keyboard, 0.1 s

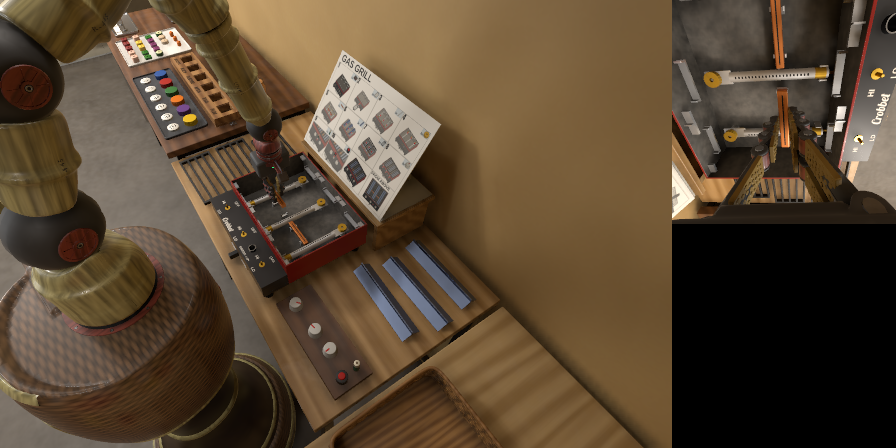R -179 808 767, -4 99 15, -85 4 -53, 13. Base. Camera 946, 0 78 62, 100 0 0

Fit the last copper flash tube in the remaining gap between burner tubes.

> f7 w1 x6
